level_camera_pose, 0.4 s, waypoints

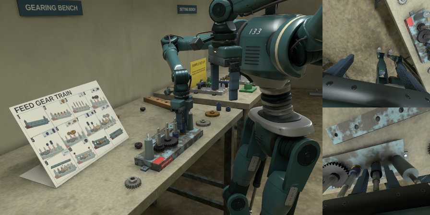R 67 419 1057, 0 100 0, 57 0 82, 39. L 160 185 706, 0 100 0, -19 0 98, 110. Base. Camera 492, -2 30 95, 100 6 0
R517605514500600500557500582039 L540546427500600500481500598110 B500500500

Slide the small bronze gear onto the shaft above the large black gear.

R516594515500600500557500582039
